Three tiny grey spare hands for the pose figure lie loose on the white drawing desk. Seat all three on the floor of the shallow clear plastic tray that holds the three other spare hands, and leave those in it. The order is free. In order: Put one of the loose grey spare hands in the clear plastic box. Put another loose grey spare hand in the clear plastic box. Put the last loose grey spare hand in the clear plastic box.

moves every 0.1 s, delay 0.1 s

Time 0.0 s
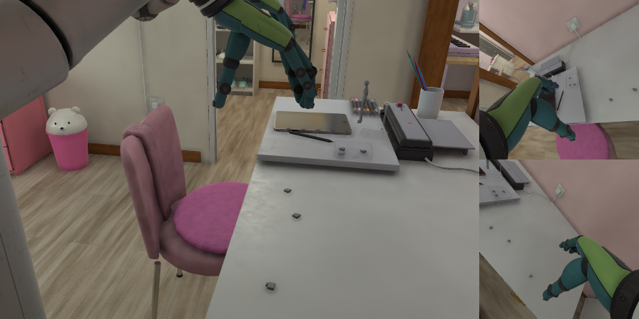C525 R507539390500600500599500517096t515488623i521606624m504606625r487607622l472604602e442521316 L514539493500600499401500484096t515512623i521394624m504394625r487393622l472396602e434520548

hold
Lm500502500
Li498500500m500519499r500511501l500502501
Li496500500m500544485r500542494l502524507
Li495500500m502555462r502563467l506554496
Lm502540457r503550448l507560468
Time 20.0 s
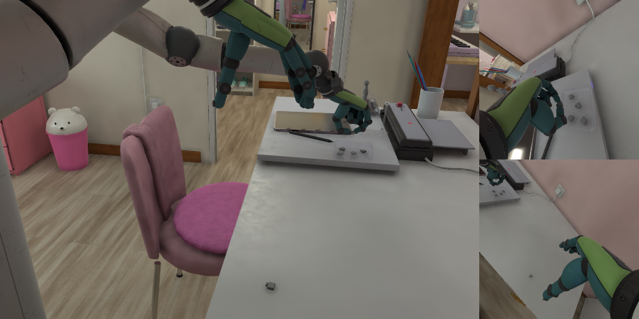C525 R507539390500600500599500517096t515488623i521606624m504606625r487607622l472604602e442521316 L575600507507600501402507480003t518467606i518442608m506456564r490457557l478459552e464542506

L504507499
L507514498
L506517498
L503518499
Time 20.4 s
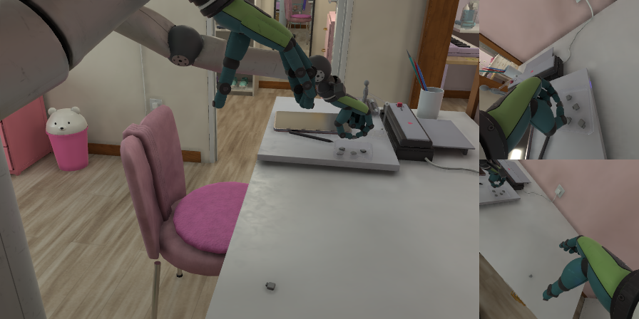C525 R507539389500600500599500517096t515488623i521606624m504606625r487607622l472604602e442521316 L577604507507600501402507480003t518467606i518442607m506456564r490457557l478459552e466541503

L500516500
L500512500
L500509501
L500507500
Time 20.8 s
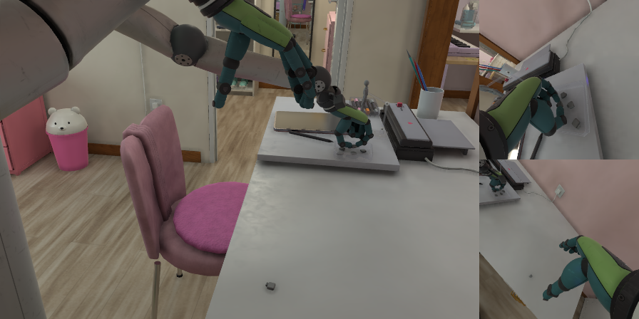C525 R507539390500600500599500517096t515488623i521606624m504606625r487607622l472604602e442521316 L577609506507600501402507480003t518467606i518442607m506456564r490457557l478459552e468540498

L500504500
hold
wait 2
L500500500t500498499i501503498
Lt500499500i500501500
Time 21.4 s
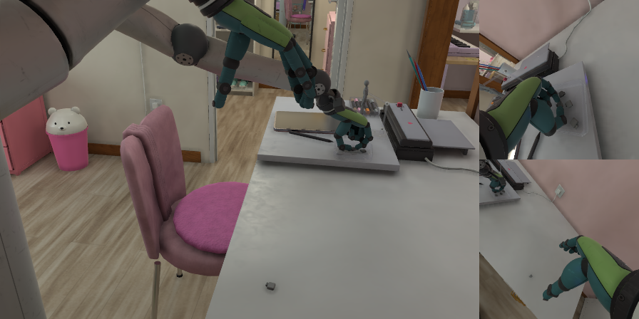C525 R507539390500600500599500517096t515488623i521606624m504606625r487607622l472604602e442521316 L577611506507600501402507480003t518467606i518442607m506456564r490457557l478459552e469539497

Lt500501500i500499500
Lt500502500i500498500
Lt500502500
Li500499500
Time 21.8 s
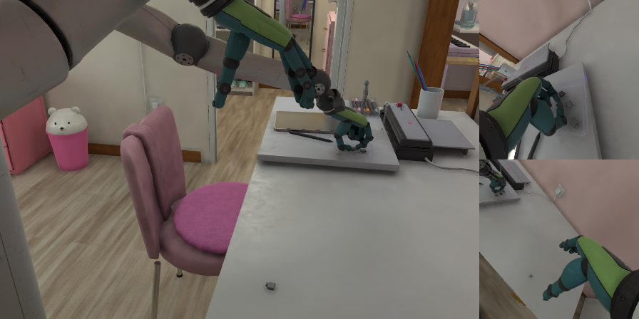C525 R507539390500600500599500517096t515488623i521606624m504606625r487607622l472604602e442521316 L577611506507600501402507480005t518468606i518440607m506456564r490457557l478459552e469539497

hold
hold
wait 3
L500493500
L500484499t500501500
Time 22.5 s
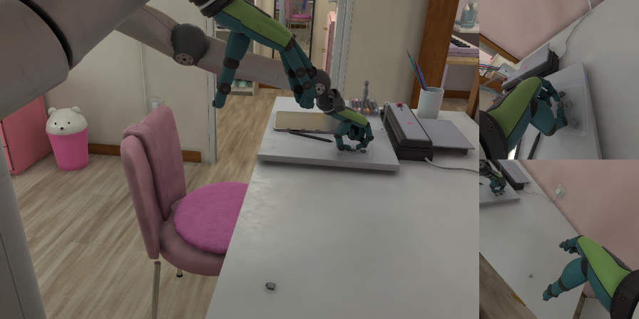C525 R507539390500600500599500517096t515488623i521606624m504606625r487607622l472604602e442521316 L577611507507600501402507480006t518469606i518439607m506456564r490457557l478459552e469539497

L499475496500502500500t500499500i500499500m500501504r500500502l500501502
L495471489500506500500t500499500m500500506l500501504
L487477474500511500500m500500506r501503504l500501503e483509524
L480488461500515501500m500500505r500501504
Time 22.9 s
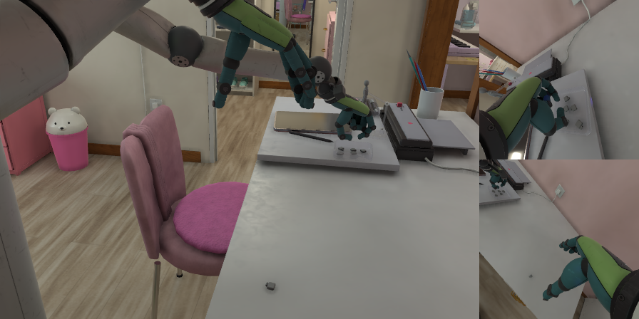C525 R507539390500600501599500517096t515488623i521606624m504606625r487607622l472604602e442521316 L576602504507600501402507484006t518469607i518439607m506457568r490458559l478460554e465542504

L477497456500517501500m500500504l500500502
L478501458500518501500r500500502
L480503461500519501500r500500502
L482503463500519501500r500500502l501500502
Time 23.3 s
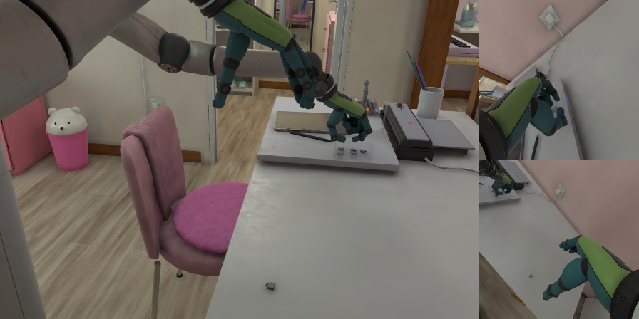C525 R507539390500600501599500517096t515488623i521606624m504606625r487607622l472604602e442521316 L567599487507600501401507508006t518468607i518438608m506456573r490459563l478460557e457547510

L483502465500519501500r500500502
L483503466500519501500
L484503468500518501500r500501501l500501501
L485502469500518501500
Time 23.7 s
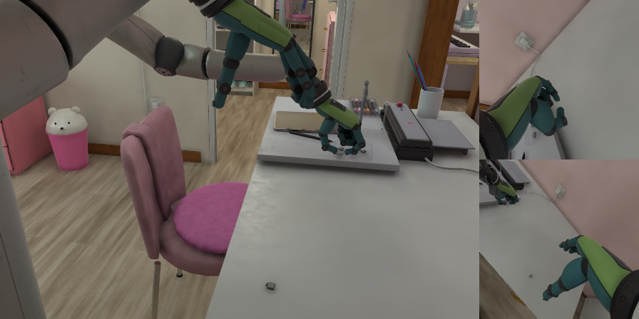C525 R507539390500600500599500517096t515488623i521606624m504606625r487607622l472604602e442521316 L560599473506600500406506533006t518468607i518438608m506456574r490459565l479460559e455549511

L485502469500519501500
L485502470500519501500
L485502470500518501500l501500500
L485501470500518501500
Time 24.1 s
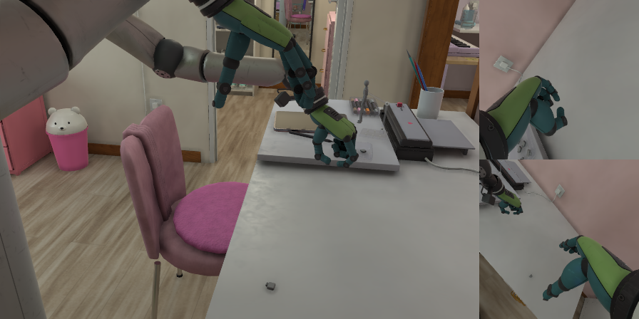C525 R507539390500600500599500517096t515488623i521606624m504606625r487607622l472604602e442521316 L553600460505600499418504557006t518468607i518438608m506456574r490460566l478461559e455550510

L485501471500519501500
L486502471500518501500
L485503471500518501500
L485502470500518501500
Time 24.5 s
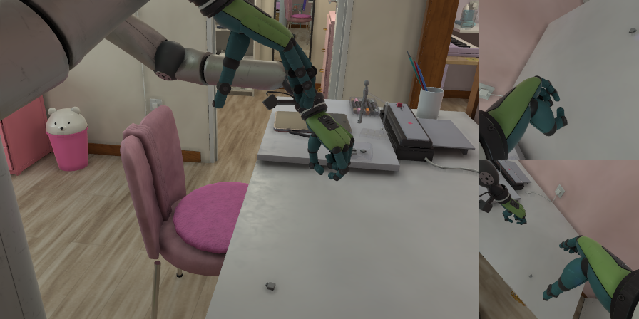C525 R507539390500600500599500517096t515488623i521606624m504606625r487607622l472604602e442521316 L546601445503600499440503580006t518468607i518438608m506456574r490460566l479461559e457551506

L485502470501518501500
L485502471501518501500
L485502470500519501500
L485502469500518501500
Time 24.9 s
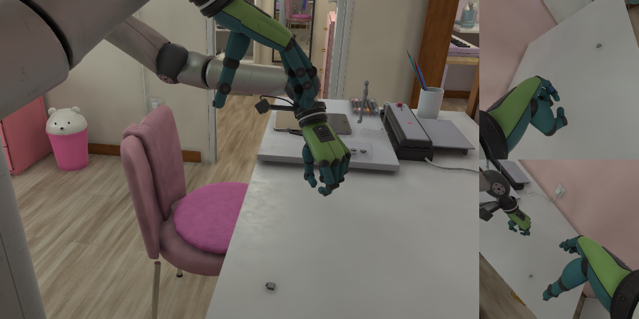C525 R507539390500600500599500517096t515488623i521606624m504606625r487607622l472604602e442521316 L539602432502600499464502593006t518468607i518438608m506456574r490460566l479461559e460551499

L484502468500518501500
L483502467500518500500
L482502465501518500500
L482502463501518501500e509495474
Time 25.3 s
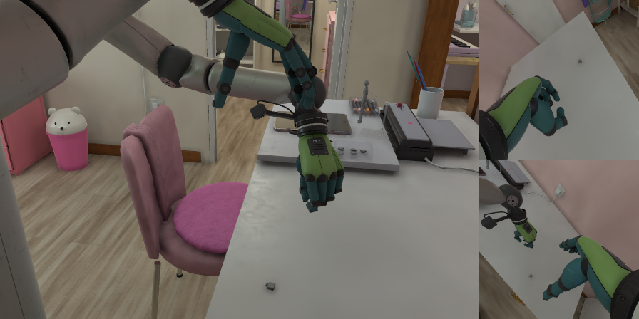C525 R507539390500600500599500517096t515488623i521606624m504606625r487607622l472604602e442521316 L532603418502600499491502600006t518468607i518438608m506456574r490460566l479461559e463551490

L481503461500518501500
L480505460500518501500
L479509459501517501500
L480513460501515501500
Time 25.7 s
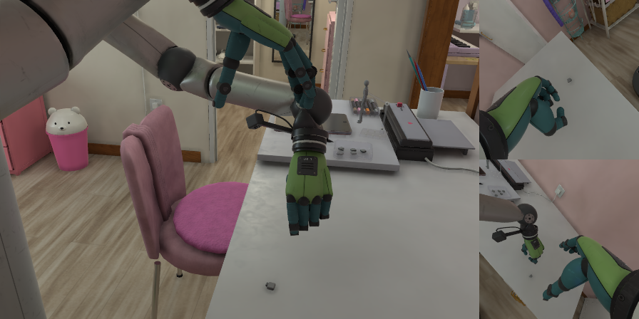C525 R507539390500600500599500517096t515488623i521606624m504606625r487607622l472604602e442521316 L525604404501600499515501599006t518468607i518438608m506456574r490460566l479461559e466550477

L484515468500510500500
L488514478500505500500
L493510489500502500500
L498504495
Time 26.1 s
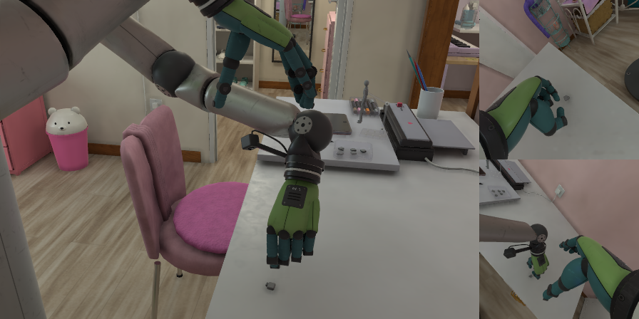C525 R507539390500600500599500517096t515488623i521606624m504606625r487607622l472604602e442521316 L516610388500600500534500594006t518468607i518438608m506456574r490460566l479461559e466549464

hold
L500500500500500500500
hold
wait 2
L498505495t500505500i499494500
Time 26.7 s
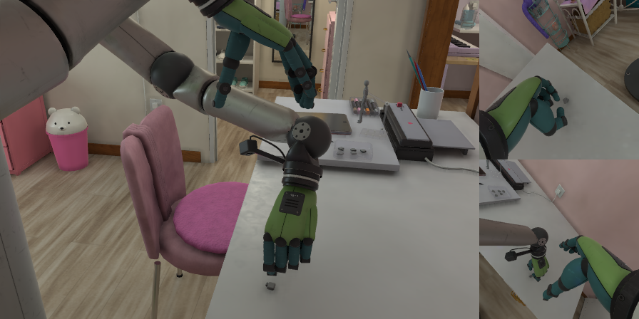C525 R507539390500600500599500517096t515488623i521606624m504606625r487607622l472604602e442521316 L516611386500600500535500594006t518468607i518438608m506456574r490460566l479461559e466550463

L495510490500501500500
L494513489
L496515492
L498513495
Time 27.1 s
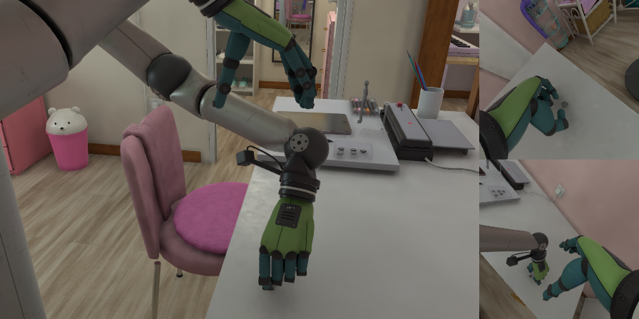C525 R507539389500600500599500517096t515488623i521606624m504606625r487607622l472604602e442521316 L514616383500600500536500593014t518473607i517433608m506456574r490460566l479461559e465550459

L499511498
L500508500
L500506500
L501503500
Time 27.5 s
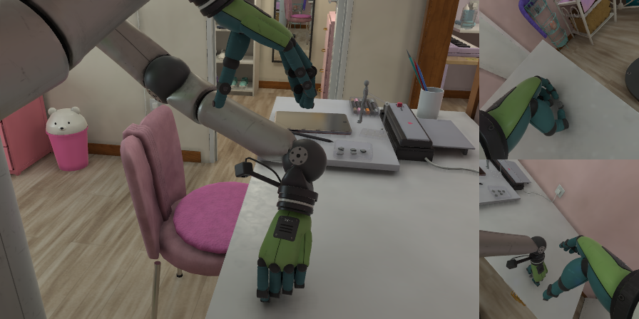C525 R507539390500600500599500517096t515488623i521606624m504606625r487607622l472604602e442521316 L513620382500600500536500593014t518473607i517433607m506456574r490460566l479461559e464550456

Lt499501500
hold
Li499499501
hold
Li499499502
Lt500498500i500501501
Lt500495500i500504501
hold
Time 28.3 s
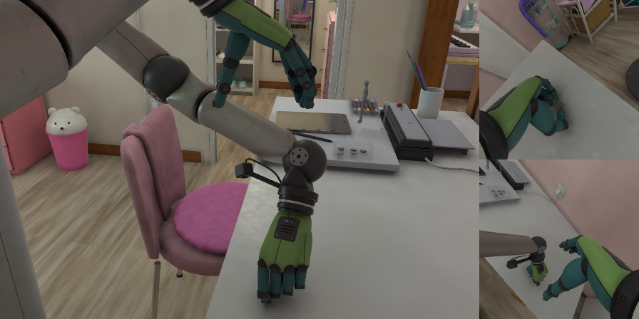C525 R507539390500600500599500517096t515488623i521606624m504606625r487607622l472604602e442521316 L513620382500600500536500593013t517473606i517434607m506456574r490460566l479461559e464550455

Li500504501
Lt500498500i500504501
Li500504500
Lt500498500i500505500
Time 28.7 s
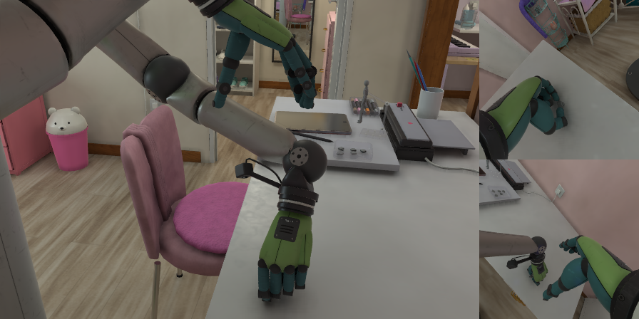C525 R507539389500600500599500517096t515488623i521606624m504606625r487607622l472604602e442521316 L513620381500600500536500593006t517468606i518438607m506456574r490460566l479461559e464550455

Lt500497500i500504500
Lt500497500i500504501
Lt501500499i500501500
Lt501498498i501503498m500500497r500500498l500500498
Lr500500497
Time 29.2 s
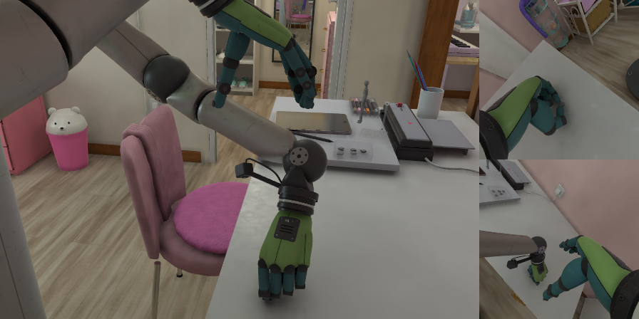C525 R507539390500600500599500517096t515488623i521606624m504606625r487607622l472604602e442521316 L513620381500600500536501593003t517467607i518441608m507456574r490460566l479461559e464550455

Lt500496499m500500497r500500497l501500497
Li500503499m500500497r500500497
Lm500500497r500500497l501499498
Lm500500497r500500497l500500498
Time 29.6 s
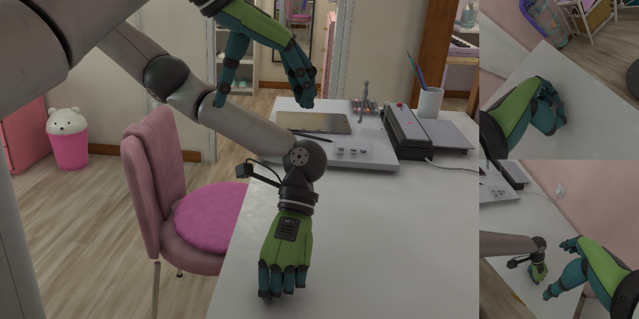C525 R507539390500600500599500517096t515488623i521606624m504606625r487607622l472604602e442521316 L514620382500600500536500593003t518466606i519441607m507456570r490460562l479461556e464550455

hold
Lm500500497r500499498l500499498
L500498501
L500494501
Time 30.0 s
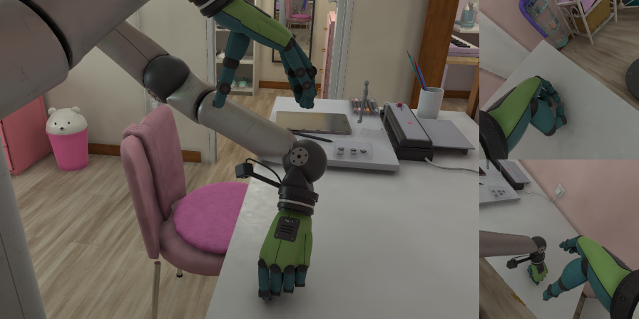C525 R507539390500600500599500517096t515488623i521606624m504606625r487607622l472604602e442521316 L514620382500600500536500593003t518466606i518441607m507456567r490460560l479460554e464550455

L500487500i501504499m500499499r500499499l500499499
L501481502500499500500
L506476512500495500500
L512475525500491500500r499499499e505500535
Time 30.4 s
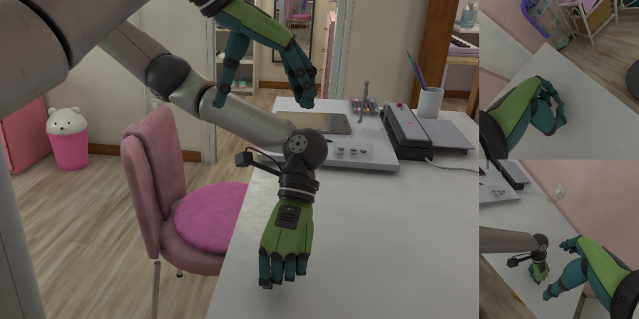C525 R507539389500600501599500517096t515488623i521606624m504606625r487607622l472604602e442521316 L514614383500600500534500594003t518466606i519441608m507455564r490459558l478459552e465550458

L518480536500487500500
L522487542500485500500
L522493543500483500500
L521495542500482500500
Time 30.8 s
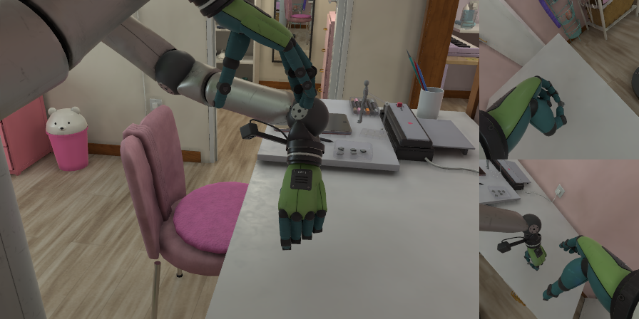C525 R507539390500600501599500517096t515488623i521606624m504606625r487607622l472604602e442521316 L522606399500600500515500599003t518466606i519441608m507455564r490458558l478459552e466551474

L520495539500482500500
L519495537500483500500
L518496536500483500500
L517496535500482500500
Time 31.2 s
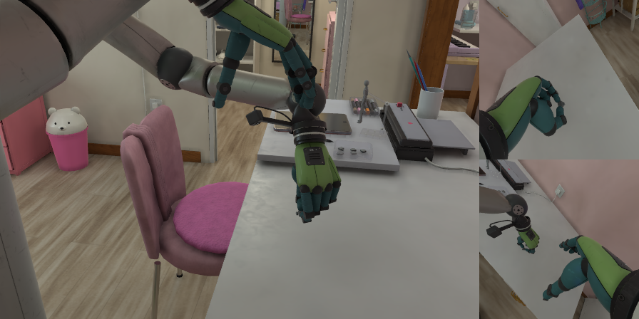C525 R507539390500600501599500517096t515488623i521606624m504606625r487607622l472604602e442521316 L531604416500600500488500599003t518466606i519441608m507455564r490458558l478459552e463551488

L517496533500482500500
L517496533500483500500
L517495532500483499500
L516496532500482500500
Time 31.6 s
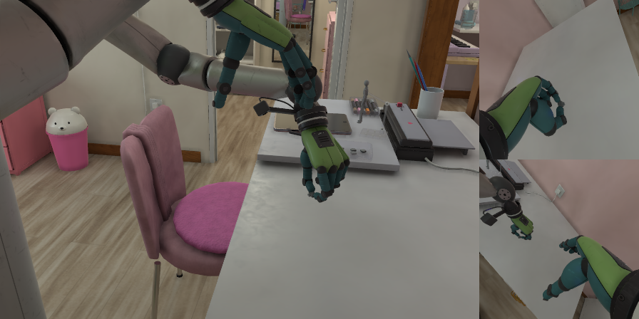C525 R507539390500600501599500517096t515488623i521606624m504606625r487607622l472604602e442521316 L538602430500600500462500593003t518466606i519441608m507455564r490458558l478459552e461551497

L516496533500482500500e496495518
L516496532500483500500
L516496532500483499500
L516496532501482499500
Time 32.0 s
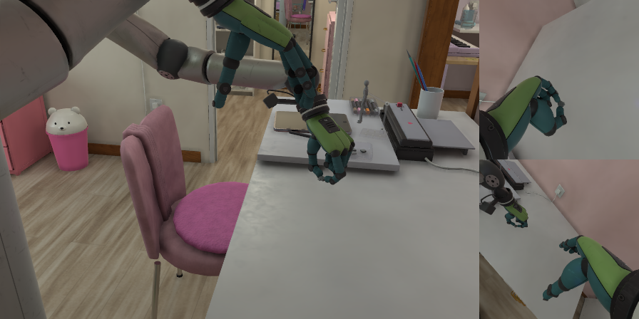C525 R507539390500600501599500517096t515488623i521606624m504606625r487607622l472604602e442521316 L545600444500600499439500579003t518466606i519441608m507455564r490458558l478459552e459550504

L517496533501482500500
L518496533500483500500
L518496535500483500500
L518496536500482500500
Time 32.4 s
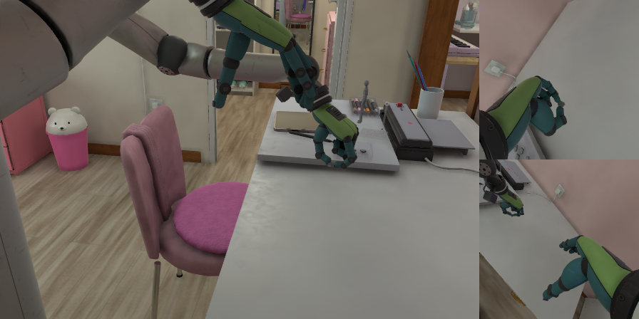C525 R507539390500600500599500517096t515488623i521606624m504606625r487607622l472604602e442521316 L553599459500600500420500561003t518466606i519441608m507455564r490458558l478459552e458548509

L519496538500482499500
L520497540501482499500
L521499542501483500500
L522501543500484500500
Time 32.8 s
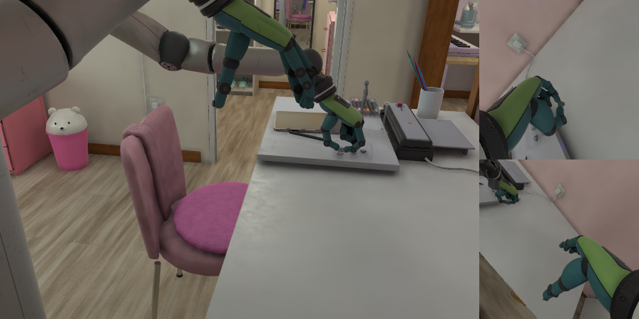C525 R507539390500600500599500517096t515488623i521606624m504606625r487607622l472604602e442521316 L560598473500600500408500540003t518466606i519441608m507455564r490458558l478459552e458546511

L522503543500485500500
L520504539501488499500
L516504531501492499500
L511504521500496500500
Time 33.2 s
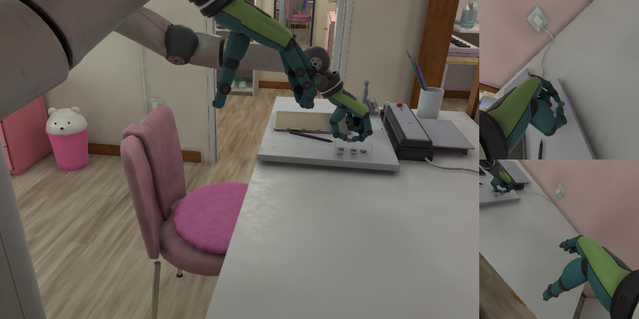C525 R507539390500600500599500517096t515488623i521606624m504606625r487607622l472604602e442521316 L571599493500600500402500518003t517466606i519441608m507455564r490458558l478459552e463542508

L506502512i500505498
L503500505
L501500501501500499500
hold
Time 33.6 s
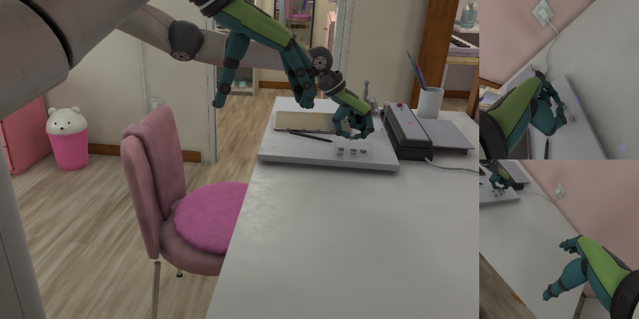C525 R507539390500600500599500517096t515488623i521606624m504606625r487607622l472604602e442521316 L573600498500600500401500515003t517467606i518442608m507455564r490458558l478459552e466539506

hold
hold
hold
L503507498
L505514496
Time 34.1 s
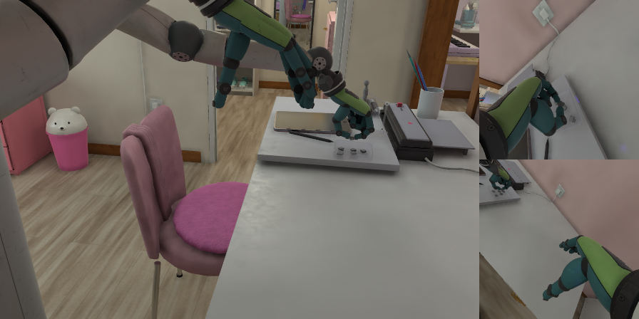C525 R507539390500600500599500517096t515488623i521606624m504606625r487607622l472604602e442521316 L573600498500600500401500515003t517467607i518442608m507455564r490458558l478459552e466539506

L505518496
L502519499
L501516500
L500513500
